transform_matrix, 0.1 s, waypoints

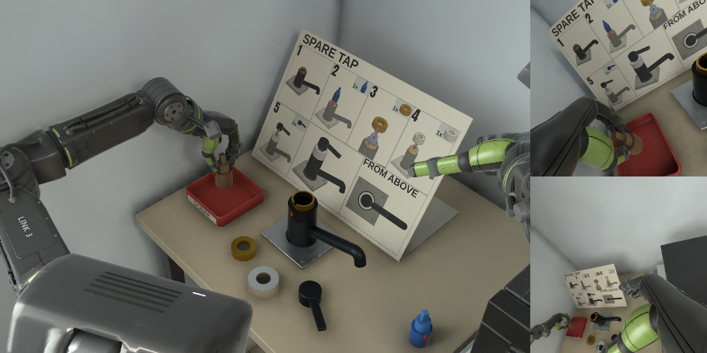R 456 64 492, -17 82 -55, 97 5 -22, 96, tips 15 -12 123, 21 106 124, 4 106 125, -13 107 122, -28 104 102. L 436 589 107, 1 -5 -100, -97 -26 0, 18, tips 16 -30 124, 23 -62 125, 7 -62 125, -10 -43 56, -22 -41 51. Base. Camera -17 -296 983, 39 62 -68, 84 -54 -1
right matrix: 0.152 0.974 -0.169 0.456 0.569 0.054 0.821 0.064 0.809 -0.221 -0.545 0.492; gripper: 0.096; thumb: 0.015 -0.012 0.123; index: 0.021 0.106 0.124; middle: 0.004 0.106 0.125; ring: -0.013 0.107 0.122; little: -0.028 0.104 0.102
left matrix: 0.256 -0.967 0.012 0.436 -0.965 -0.256 -0.048 0.589 0.050 0.000 -0.999 0.107; gripper: 0.018; thumb: 0.016 -0.030 0.124; index: 0.023 -0.062 0.125; middle: 0.007 -0.062 0.125; ring: -0.010 -0.043 0.056; little: -0.022 -0.041 0.051
base: 0.000 0.000 0.000

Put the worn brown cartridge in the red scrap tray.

right matrix: 0.151 0.974 -0.169 0.456 0.568 0.054 0.821 0.065 0.809 -0.220 -0.545 0.492
left matrix: 0.268 -0.963 0.016 0.437 -0.962 -0.269 -0.043 0.589 0.046 -0.003 -0.999 0.098; gripper: 0.003; thumb: 0.017 -0.043 0.121; index: 0.023 -0.055 0.123; middle: 0.006 -0.056 0.122; ring: -0.011 -0.042 0.056; little: -0.021 -0.041 0.051
base: 0.000 0.000 0.001
